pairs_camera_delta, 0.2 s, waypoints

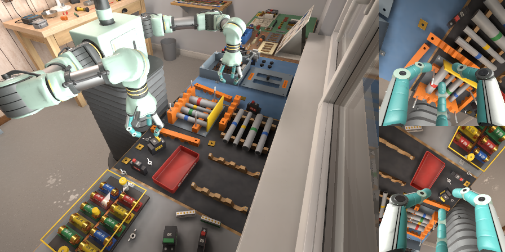R -140 11 688, 4 71 71, -88 -31 36, 50, tips 0 -33 147, 28 16 147, -29 17 147. L 205 -232 1016, 7 73 68, 59 52 -62, 47, tips 0 32 146, 27 -16 146, -27 -15 146. Base. Camera 1492, -4 -71 -70

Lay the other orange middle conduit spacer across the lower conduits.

R: position x=-5 y=+10 z=-18 rotation rx=-0.4 ry=-0.1 rz=+0.0 grip=+1 thumb thumb_x=+0 thumb_y=-1 thumb_z=+1 index index_x=+0 index_y=+0 index_z=+0 | L: position x=+2 y=+46 z=-5 rotation rx=-1.6 ry=-9.4 rz=-9.9 grip=+1 thumb thumb_x=+0 thumb_y=+0 thumb_z=+0 index index_x=+0 index_y=-1 index_z=+0 middle middle_x=+0 middle_y=-1 middle_z=+0 | base forward=+0 left=+1 turn_left=+0.0
